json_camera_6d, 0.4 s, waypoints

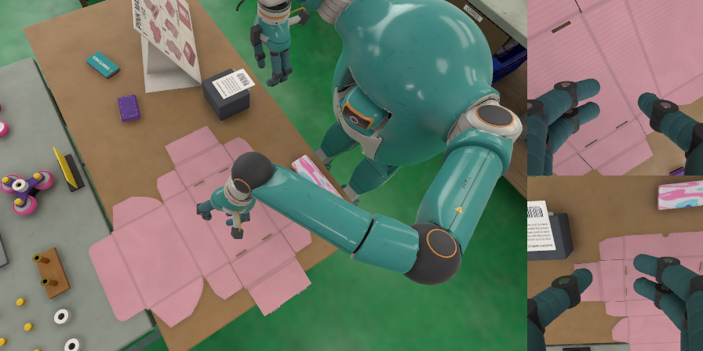R 11 -237 725, -5 41 91, 54 78 -32, 35, tips 0 -29 146, 12 24 147, -12 24 147. L -98 94 736, -34 42 84, -94 -9 -33, 33, tips 0 29 146, 12 -21 147, -12 -21 147. Base. Camera 1678, 5 -41 -91
{"right": {"position": [0.011, -0.237, 0.725], "rotation": [0.843, -0.470, 0.261, 0.535, 0.780, -0.324], "gripper": 0.035, "thumb": [0.000, -0.029, 0.146], "index": [0.012, 0.024, 0.147], "middle": [-0.012, 0.024, 0.147]}, "left": {"position": [-0.098, 0.094, 0.736], "rotation": [0.066, 0.903, -0.425, -0.939, -0.088, -0.333], "gripper": 0.033, "thumb": [0.000, 0.029, 0.146], "index": [0.012, -0.021, 0.147], "middle": [-0.012, -0.021, 0.147]}, "base": [0.000, 0.000, 0.000]}

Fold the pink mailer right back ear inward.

{"right": {"position": [0.011, -0.237, 0.725], "rotation": [0.843, -0.470, 0.261, 0.535, 0.780, -0.325], "gripper": 0.007, "thumb": [0.000, -0.008, 0.140], "index": [0.012, 0.010, 0.143], "middle": [-0.012, 0.010, 0.143]}, "left": {"position": [-0.112, 0.093, 0.752], "rotation": [0.152, 0.902, -0.403, -0.922, -0.017, -0.387], "gripper": 0.024, "thumb": [0.000, 0.021, 0.146], "index": [0.012, -0.019, 0.146], "middle": [-0.012, -0.019, 0.146]}, "base": [0.000, 0.000, 0.000]}
